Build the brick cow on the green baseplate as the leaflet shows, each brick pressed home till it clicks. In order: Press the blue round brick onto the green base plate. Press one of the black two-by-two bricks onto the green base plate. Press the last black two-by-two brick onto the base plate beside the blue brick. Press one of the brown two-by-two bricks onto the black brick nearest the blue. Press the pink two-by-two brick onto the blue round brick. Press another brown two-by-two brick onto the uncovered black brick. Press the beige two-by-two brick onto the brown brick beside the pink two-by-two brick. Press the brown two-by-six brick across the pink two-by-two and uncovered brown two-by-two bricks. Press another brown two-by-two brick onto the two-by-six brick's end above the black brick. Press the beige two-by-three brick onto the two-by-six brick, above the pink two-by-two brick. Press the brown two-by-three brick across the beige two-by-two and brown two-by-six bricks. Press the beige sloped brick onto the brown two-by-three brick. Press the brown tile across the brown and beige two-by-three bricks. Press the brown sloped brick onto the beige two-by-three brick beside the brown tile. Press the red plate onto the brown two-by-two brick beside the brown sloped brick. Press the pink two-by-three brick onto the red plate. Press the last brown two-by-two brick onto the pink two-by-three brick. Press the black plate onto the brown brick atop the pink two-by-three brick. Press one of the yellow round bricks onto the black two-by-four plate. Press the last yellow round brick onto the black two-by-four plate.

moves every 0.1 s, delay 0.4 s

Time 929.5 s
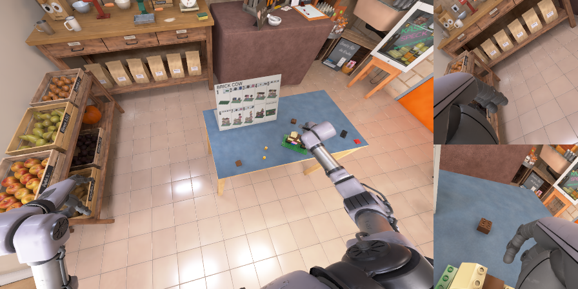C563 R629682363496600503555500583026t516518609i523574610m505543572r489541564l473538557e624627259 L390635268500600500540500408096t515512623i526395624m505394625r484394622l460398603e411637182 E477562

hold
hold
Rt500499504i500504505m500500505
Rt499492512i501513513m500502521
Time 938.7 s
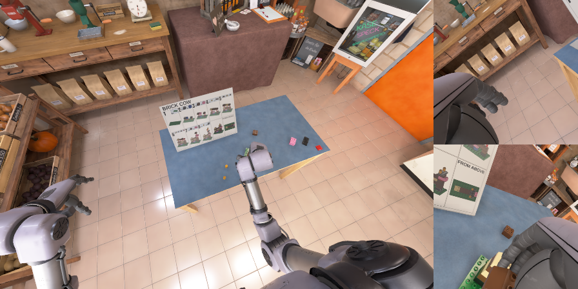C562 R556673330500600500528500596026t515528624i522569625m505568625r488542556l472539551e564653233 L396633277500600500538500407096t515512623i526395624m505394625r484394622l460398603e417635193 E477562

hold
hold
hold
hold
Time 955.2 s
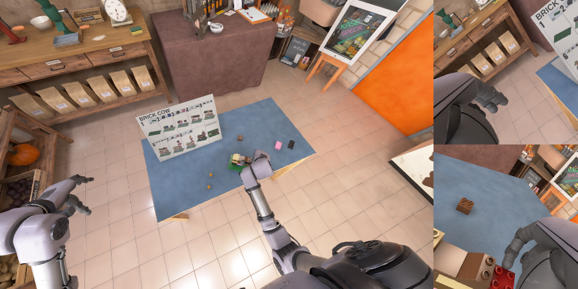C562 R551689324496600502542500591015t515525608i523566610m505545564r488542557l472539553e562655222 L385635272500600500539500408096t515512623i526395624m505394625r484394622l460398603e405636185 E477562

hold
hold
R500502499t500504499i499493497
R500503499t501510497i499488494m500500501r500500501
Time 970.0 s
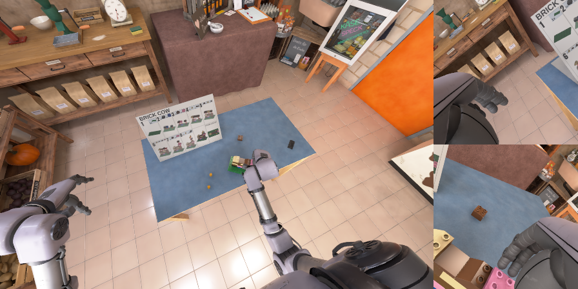C562 R550681321499600500523500597041t515520624i523576626m505575625r488542558l472540552e561655221 L385634272500600500539500408096t515512623i526395624m505394625r484394622l460398603e405636185 E477562

R491511544l500499502
R491518545r500500501
R490521546
R490521547501499499500
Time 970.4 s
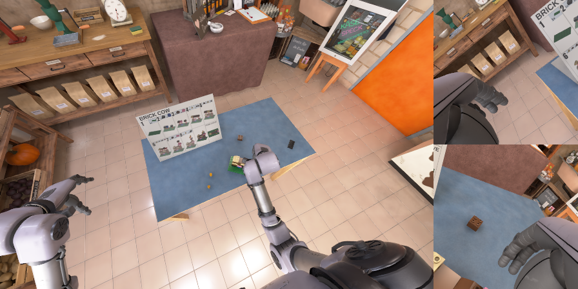C562 R548675329499600500522500597043t515518624i523576626m505576625r489540565l473538558e560655233 L385634272500600500539500408096t515512623i526395624m505394625r484394622l460398603e405636186 E477562

R490522547
R491522545
R491523544
R492522539500499500500
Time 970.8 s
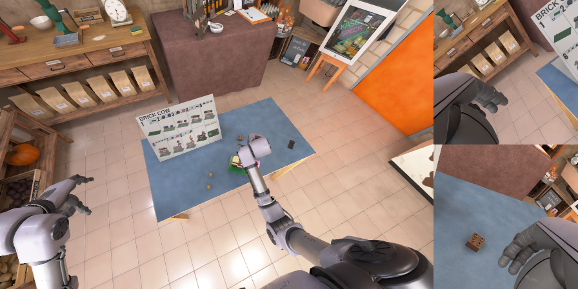C562 R544682348499600500522501598042t515518624i523575626m505575625r489540566l473538559e558653249 L385635272500600500539500408096t515512623i526395624m505394625r484394622l460398603e406636185 E477562

R493523532
R495521520
R497518510
R499510503
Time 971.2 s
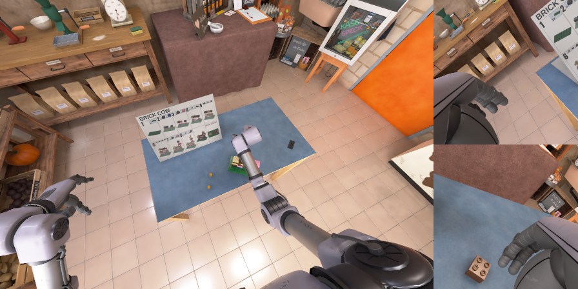C562 R541691366500600500521500598042t515518624i523575626m505575625r489540566l473538559e553647265 L385635272500600500539500408096t515512623i526395624m505394625r484394622l460398603e406636185 E477562

hold
hold
R500501500
hold
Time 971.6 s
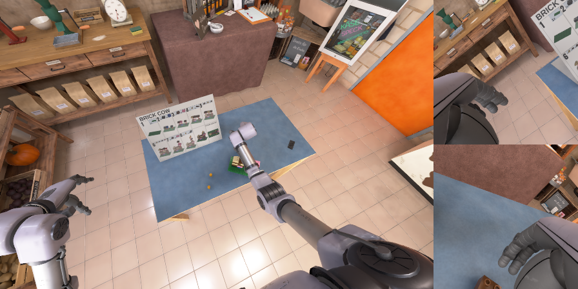C561 R539699374500600499520501598042t515518624i523575626m505575625r489540566l473538559e551644271 L385635271500600500539500408096t515512623i526395624m505394625r484394622l460398603e406636185 E477562

R500501500
R500507500
R500513500
R500516499
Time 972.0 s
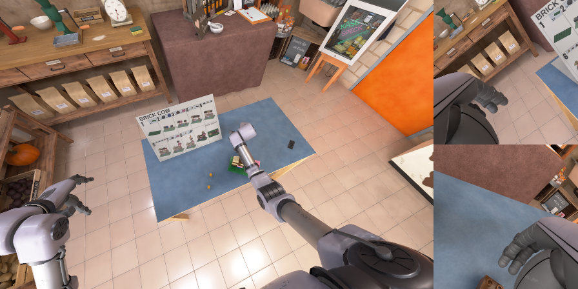C562 R539699374500600500520500598042t515518624i523575626m505575625r489540566l473538559e551644271 L385635272500600500539500408096t515512623i526395624m505394625r484394622l460398603e405636185 E477562

R500515499
R500511500
R500506500
hold
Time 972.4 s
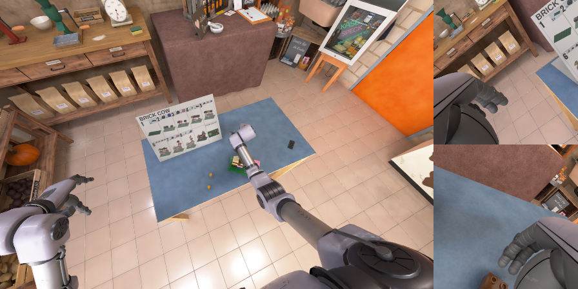C562 R539704374500600500520500598042t515518624i523575626m505575625r489540566l473538559e551643271 L385635272500600500539500408096t515512623i526395624m505394625r484394622l460398603e405636185 E477562

R500501500
hold
hold
Rt500501500i500497500m500499500
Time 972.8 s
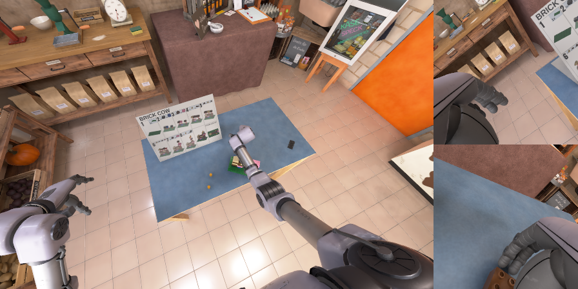C562 R539707374500600500520500598042t515518624i523575626m505575625r489540566l473538559e550643272 L385635272500600500539500408096t515512623i526395624m505394625r484394622l460398603e405636185 E477562

Rt500504500i499494500m500495500
hold
Rt500504500i499494500m500495500
Rt500504500i499494500m500495500
Rt500504500i499494500m500495500
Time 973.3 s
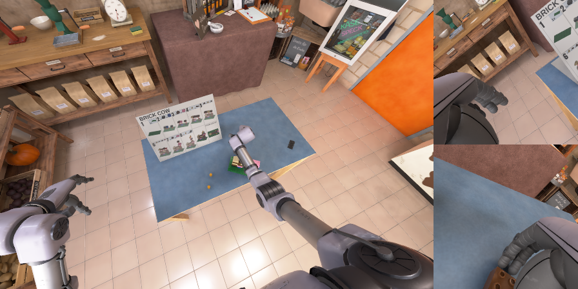C562 R539707374500600500520500598039t515519624i523573626m505574625r489540566l473538559e550643272 L385635272500600500539500408096t515512623i526395624m505394625r484394622l460398603e405636185 E477562

Rt500499500i500498499m500495500
Ri500499499m500498500
Rt501513497i499492498m500496498r500500499l500500499
Rt502528492i499486496m500491496r500500497l500500497
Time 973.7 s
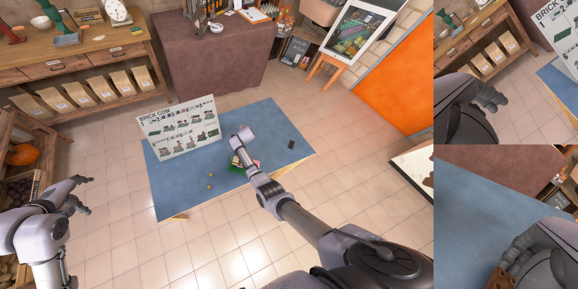C562 R539707374500600500520500598030t515523624i522567626m505568625r489540566l473538559e550643272 L385635272500600500539500408096t515512623i526395624m505394625r484394622l460398603e405636185 E477562

R500499499t503536487i498481494m500486494
R500492498r500500497
R501484495m500485494r500500497l500500498
R503476487t505533488i498481493l500500498
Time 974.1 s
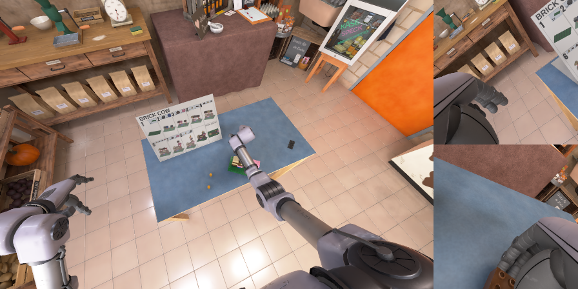C562 R539707374500600500520500598027t515524624i522565625m505566625r489540565l473538558e550643272 L385635272500600500539500408096t515512623i526395624m505394625r484394622l460398603e405636185 E477562

R505472477500501500500r500500497l500500498
R507471467r500500497l500501498
R508471460500501500500
R509473456500502500500r500501497l500501498
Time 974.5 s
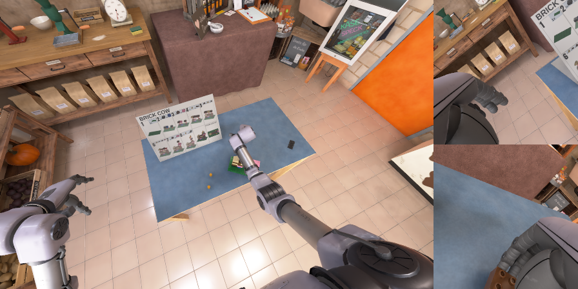C561 R540701372500600500520500598026t514525624i522565625m505566625r489540561l473538555e552645268 L385634272500600500539500408096t515512623i526395624m505394625r484394622l460398603e405636185 E477562

R510474455
R510474455499502500500
R510474455499502500500t505533488r500501499l500501499
R509474455499502500500
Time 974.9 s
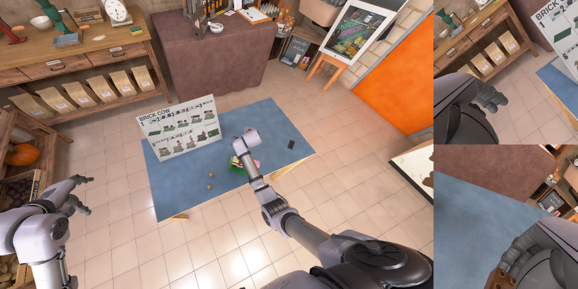C561 R543689356500600501522499598026t514525624i522565625m505566625r489540558l473539553e556652253 L385635272500600500539500408096t515512623i526395624m505394625r484394622l460398603e405636185 E477562

R509477456499502500500
R509485458499502500500m500486494r500502499l500501499
R508496464
R505506476
